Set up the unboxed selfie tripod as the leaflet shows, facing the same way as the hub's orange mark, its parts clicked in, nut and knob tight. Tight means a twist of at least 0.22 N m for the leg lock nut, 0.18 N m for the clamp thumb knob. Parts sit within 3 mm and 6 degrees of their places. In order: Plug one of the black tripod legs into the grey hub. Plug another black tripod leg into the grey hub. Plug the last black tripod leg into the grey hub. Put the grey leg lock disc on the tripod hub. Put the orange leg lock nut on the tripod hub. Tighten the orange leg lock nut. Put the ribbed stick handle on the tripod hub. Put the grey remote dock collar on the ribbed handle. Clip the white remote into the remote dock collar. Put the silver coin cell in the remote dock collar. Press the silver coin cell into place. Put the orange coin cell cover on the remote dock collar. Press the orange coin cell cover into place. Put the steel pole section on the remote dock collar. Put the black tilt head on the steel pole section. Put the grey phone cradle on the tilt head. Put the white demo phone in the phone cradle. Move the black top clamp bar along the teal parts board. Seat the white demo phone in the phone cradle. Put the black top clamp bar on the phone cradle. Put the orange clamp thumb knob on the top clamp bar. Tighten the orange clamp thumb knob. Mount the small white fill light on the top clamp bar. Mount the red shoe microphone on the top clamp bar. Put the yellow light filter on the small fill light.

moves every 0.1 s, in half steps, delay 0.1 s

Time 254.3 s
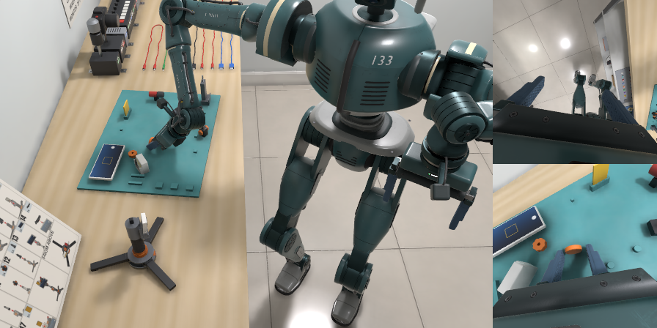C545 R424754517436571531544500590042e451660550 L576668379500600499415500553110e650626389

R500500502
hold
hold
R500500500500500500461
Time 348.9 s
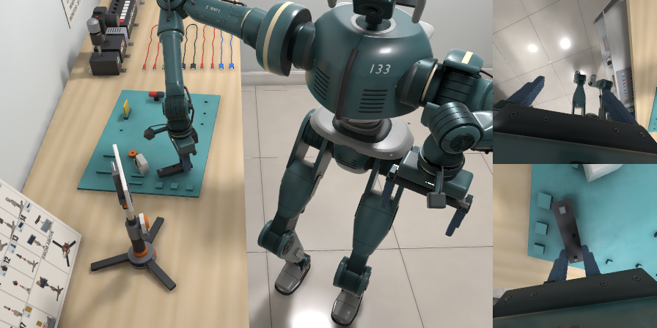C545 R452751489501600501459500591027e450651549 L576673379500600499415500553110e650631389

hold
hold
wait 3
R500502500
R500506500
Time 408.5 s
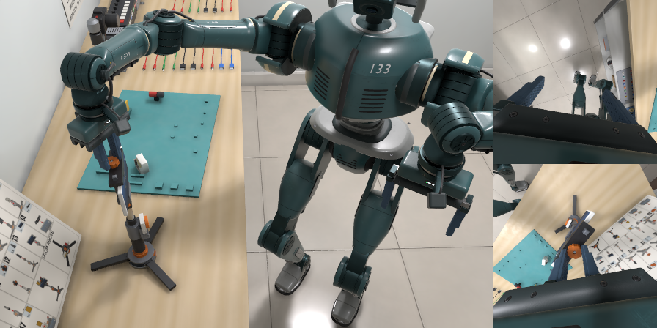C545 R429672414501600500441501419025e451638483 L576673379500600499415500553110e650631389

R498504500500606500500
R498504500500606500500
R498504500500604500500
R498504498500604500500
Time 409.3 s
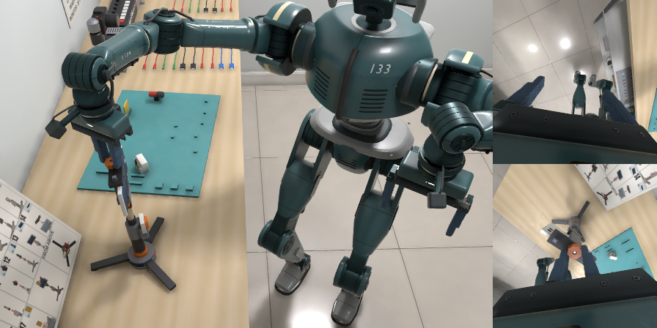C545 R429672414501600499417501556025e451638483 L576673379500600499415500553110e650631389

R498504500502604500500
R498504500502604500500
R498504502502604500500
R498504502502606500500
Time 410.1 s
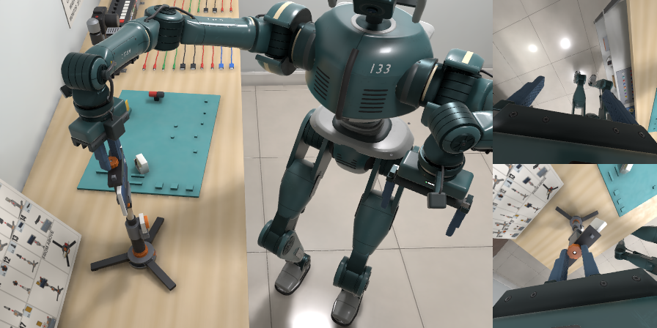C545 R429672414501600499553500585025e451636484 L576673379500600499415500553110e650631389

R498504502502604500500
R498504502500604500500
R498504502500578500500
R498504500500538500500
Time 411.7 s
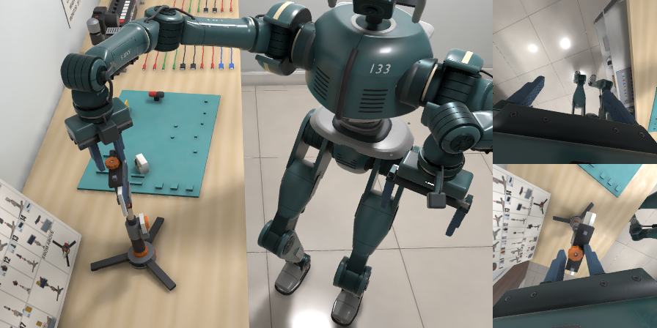C545 R429672414501600500571499570035e451636483 L576673379500600499415500553110e650631389

R500500500500396500500
R500500498500396500500e502496500
R500500500500396502500
R500498500500396502500
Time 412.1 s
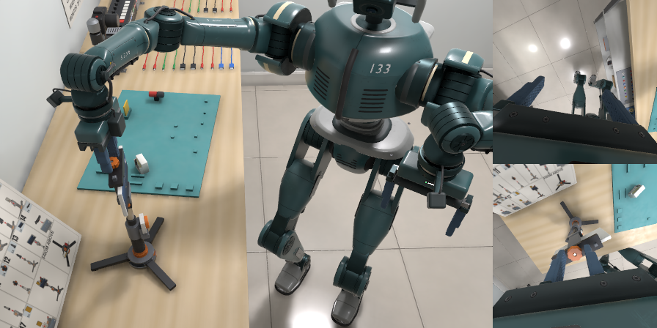C545 R429672414501600500502500600035e451636483 L576673379500600499415500553110e650631389

R500500500500396500500
R500500500500396500500
R500500500500396500500
R500500500500394502500
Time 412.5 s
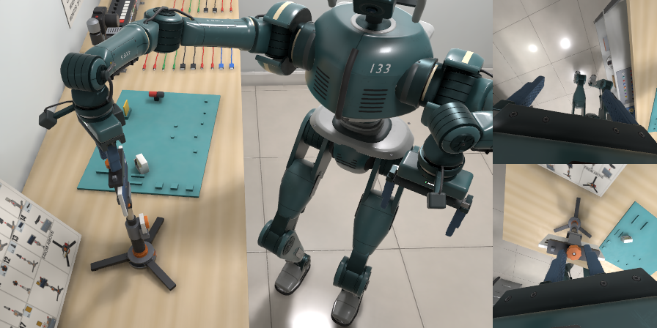C545 R429672414501600500432501573035e451637483 L576673379500600499415500553110e650631389

R500502500500394502500
R500500500500396500500
R500500500500398500500
R500500500500396500500
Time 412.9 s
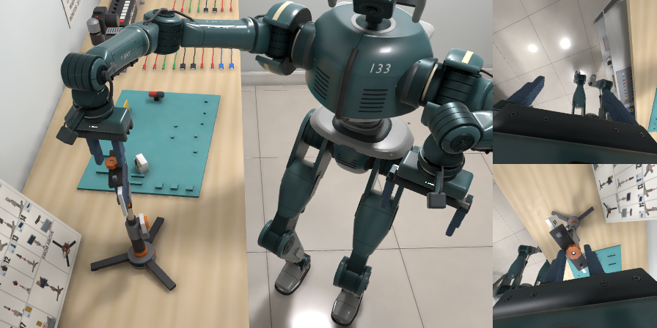C545 R429672414501600500400501505035e451638483 L576673379500600499415500553110e650631389

R500500500500396500500
R500500500498396500500
R500500500498396502500
R500500500500396502500
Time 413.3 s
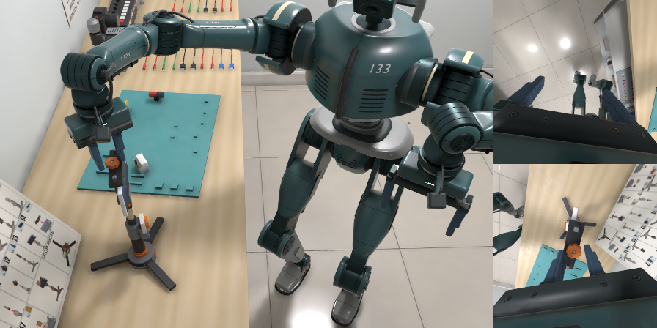C545 R429672414501600499425500434035e451638483 L576673379500600499415500553110e650631389

R500500500500396502500
R500500500500396500500
R500500500500396500500
R500500500500396502500
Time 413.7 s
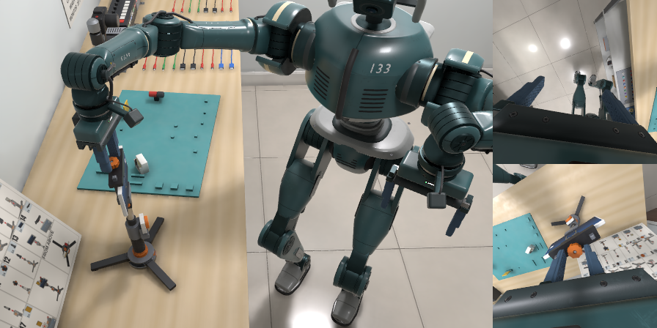C545 R429672414501600499492499400035e450639483 L576673379500600499415500553110e650631389

R500500500500406502500
R500500500500444500500e502494500
R500500500500480500500
hold
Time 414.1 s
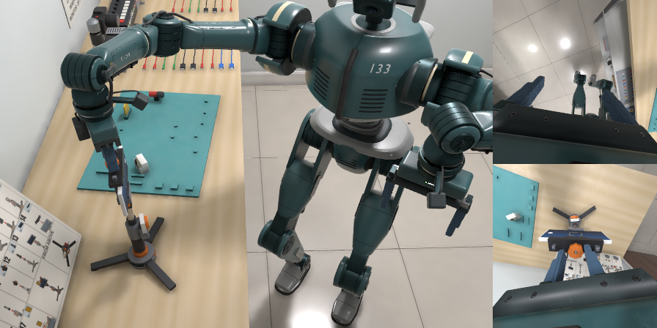C545 R429672414501600499544499410035e450639483 L576673379500600499415501553110e650631389

R500500500500500500465
hold
hold
hold
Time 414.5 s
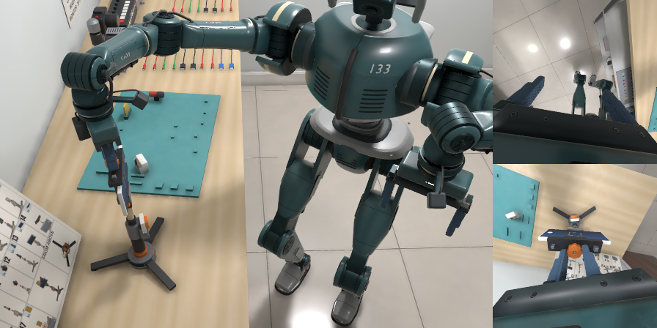C545 R429672414501600499545499411027e450639483 L576673379500600499415500553110e650631389

R500502500500510500500
R500502500500544500500
R500504500500580500500
R500504500500596498500
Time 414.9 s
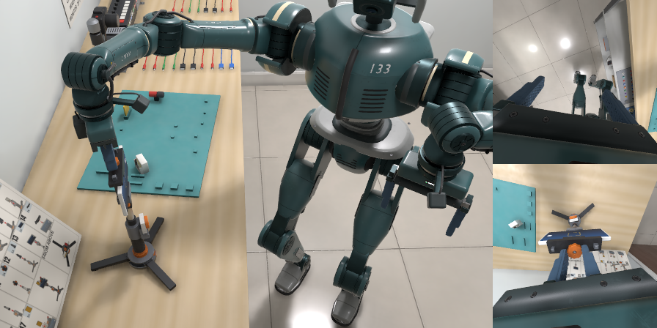C545 R429672414501600499525499403027e450639483 L576673379500600499415500553110e650631389

R500506500500600498500
R500506500500600498500
R500506500500600500500
R498506498500600500500
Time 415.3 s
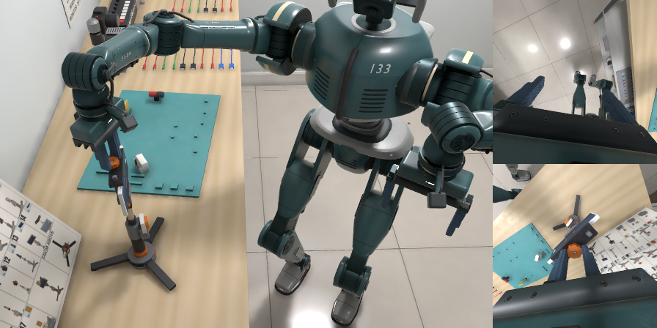C545 R429672415501600500454500411027e450639483 L576673379500600499415500553110e650631389

R498506498500600498500
R498506498500600500500
R498506500500600500500
R498506500500600500500e500494506
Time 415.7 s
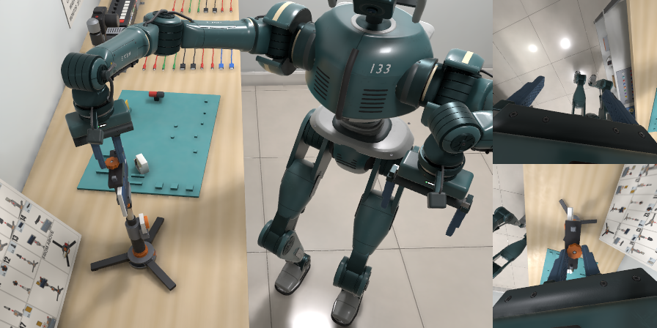C545 R429672414501600500406501465027e451638483 L576673379500600499415500553110e650631389

R496506500500592500500
R496506500500556500500
hold
R498506500500504502500
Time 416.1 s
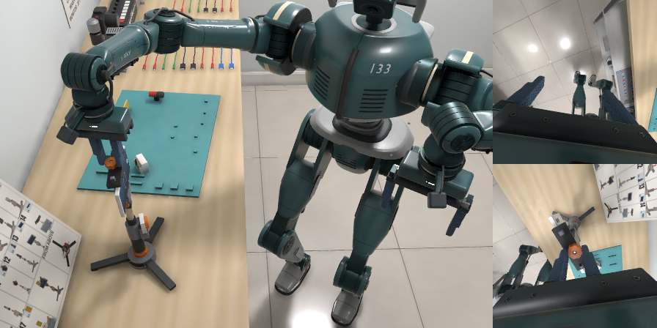C545 R429672414502600500401502515027e451637483 L576673379500600499415500553110e650631389

hold
hold
R496506500500504500500
R496512500500516500500
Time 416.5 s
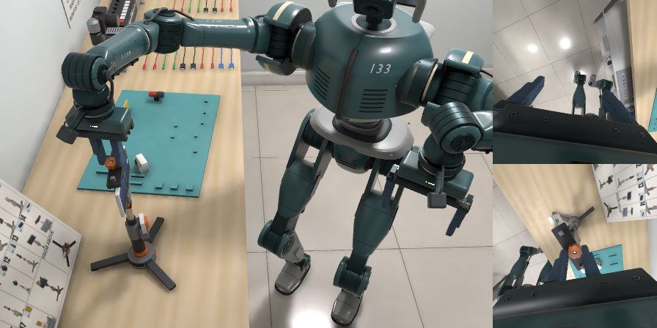C545 R429672414501600499401501516027e451637483 L576673379500600499415500553110e650631389

R498518500502528502500
R498520500502534502500
R496524500502534500500
R496526500502534498500
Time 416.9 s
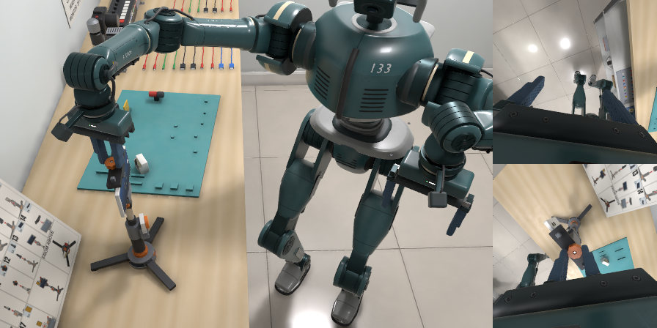C545 R430672414500600499406500535027e451637483 L576673379500600499415500553110e650631389

R496526500502534498500
R496526500502534498500
R496524502502534498500
R498524502502534498500
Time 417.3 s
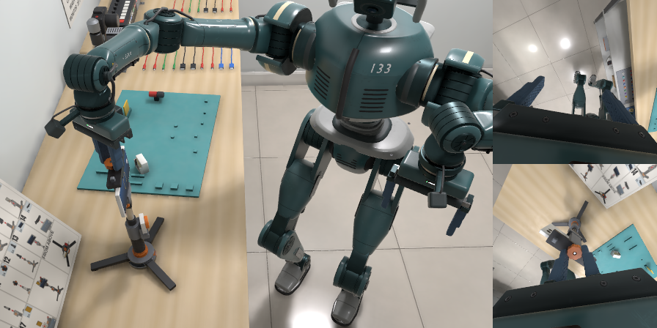C545 R429673414500600499418501557025e450638484 L576673379500600499415500553110e650631389

R498524500502534498500
R496526500502534498500
R496526500502534498500
R496526500504534498500
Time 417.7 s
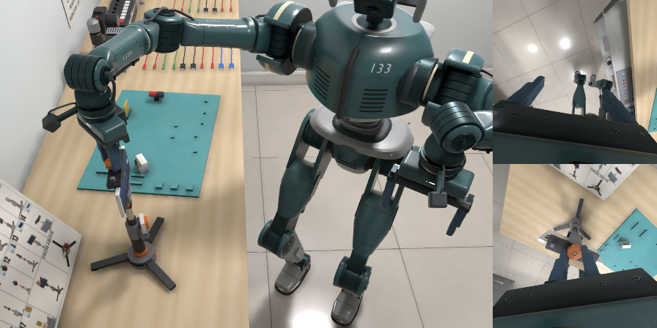C545 R430673414500600498436502577025e450638484 L576673379500600499415500553110e650631389

R496528500504536498500
R496528502502536498500
R496528502502536498500
R496528500502536498500
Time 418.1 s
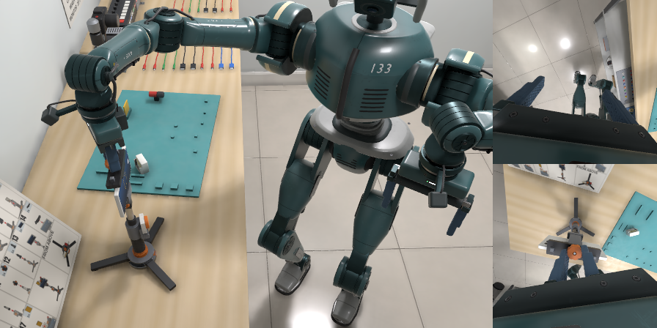C545 R430673414500600498455502589025e450638484 L576673379500600499415500553110e650631389

R496528500504534498500
R496528500504524498500
R496528502502518498500
R496528502502514498500
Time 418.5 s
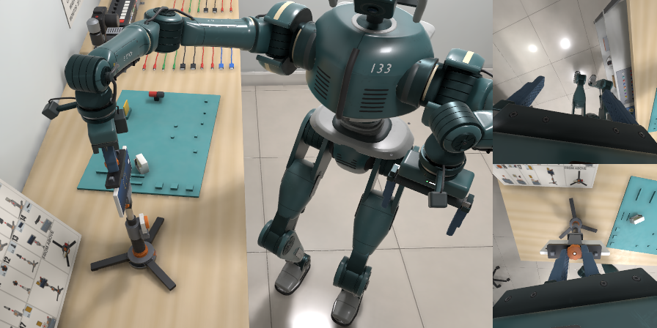C545 R430673414499600499473501596025e450638484 L576673379500600499415500553110e650631389

R496528500502512496500
R496528500504512496500
R496528500502516498500
R496530500502524498500
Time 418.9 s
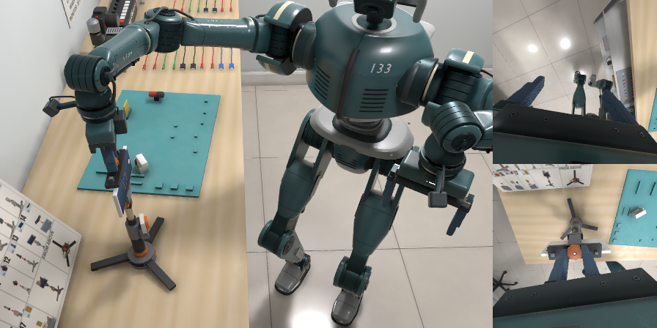C545 R430673414500600499482501598025e450638484 L576673379500600499415500553110e650631389

R496528500502530498500
R496528500502534498500
R496530500502536496500
R496530502502536496500
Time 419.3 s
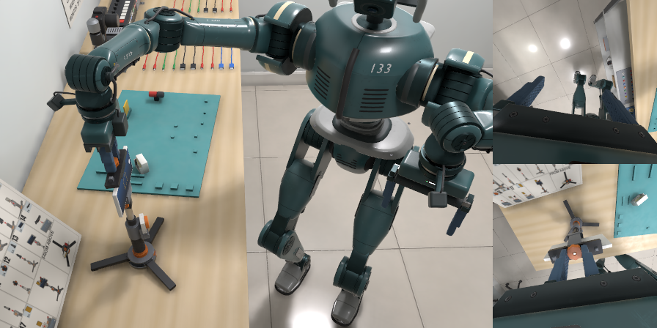C545 R430673414500600498503502600025e450637484 L576673379500600499415500553110e650631389

R496528500502534498500
R494528500502526498500
R494530500502518498500
R496530500502514498500
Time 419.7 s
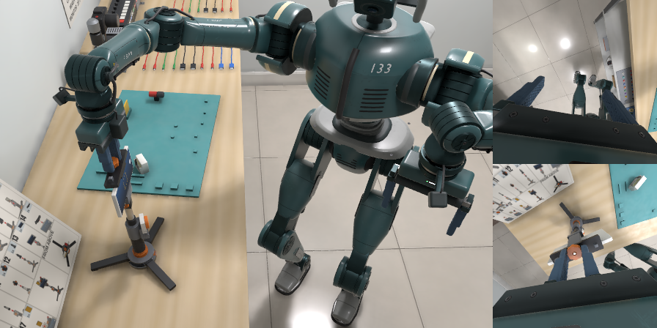C545 R430673414500600498522502597025e450637484 L576673379500600499415500553110e650631389

R496528502502514498500
R494528500502514498500
R494530500502514498500
R496530500504514498500
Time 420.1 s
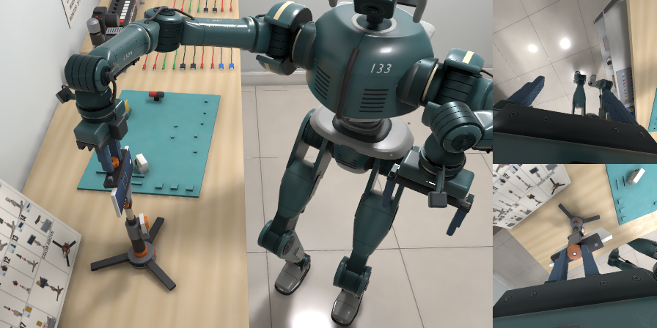C545 R430673414500600498530502595025e450637484 L576673379500600499415500553110e650631389

R496528502502514498500
R494528500502514498500
R494530500502514498500
R496530500502516498500
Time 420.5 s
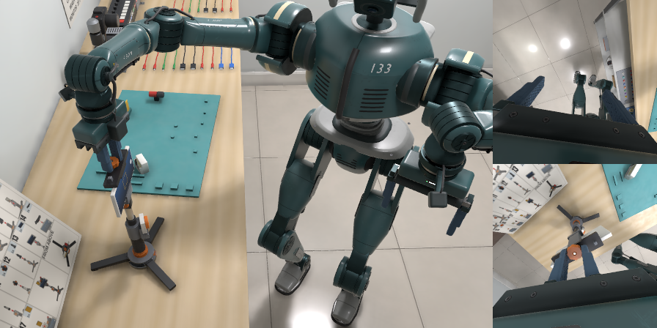C545 R430673414500600499538501593025e450637484 L576673379500600499415500553110e650631389

R496528502502516498500
R494528502502514498500
R494530500502514498500
R494530500502514498500
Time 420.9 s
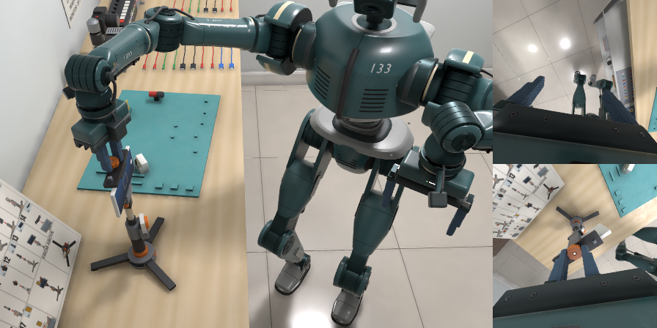C545 R430673414500600498547501588025e450637484 L576673379500600499415500553110e650631389

R496528500502514498500
R494528500502514498500
R494530500502516498500
R496530500502526498500
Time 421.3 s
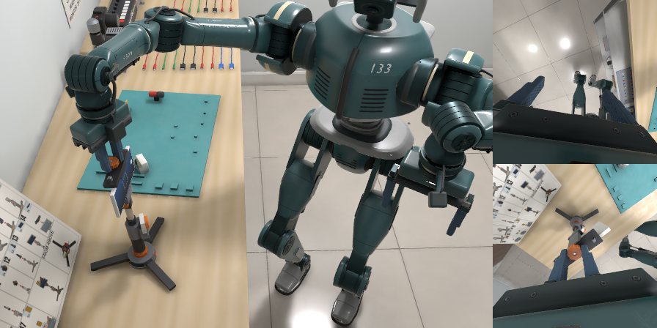C545 R430673414500600499553501585025e450637484 L576673379500600499415500553110e650631389

R496530502502534498500
R494528502502536498500
R494528500502536498500
R496530500502538498500
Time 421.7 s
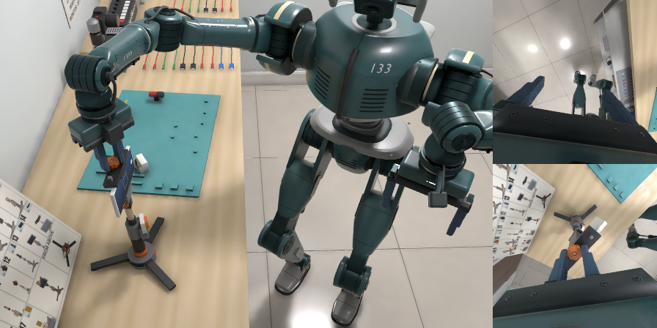C545 R430673414500600499572501570025e450637484 L576673379500600499415500553110e650631389

R496528500502538498500
R494528502502538498500
R496504498500498500500
hold
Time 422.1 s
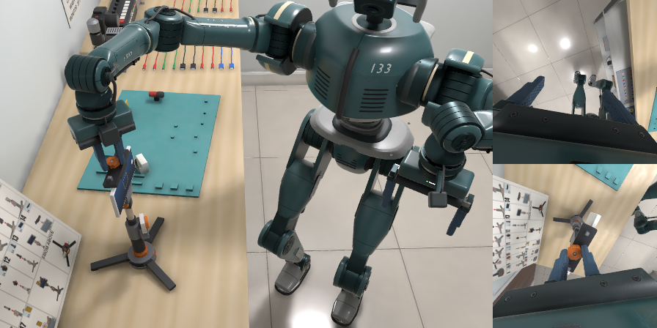C545 R430673414500600499584501555025e450637484 L576673379500600499415500553110e650631389

hold
hold
hold
R498504500500490500500
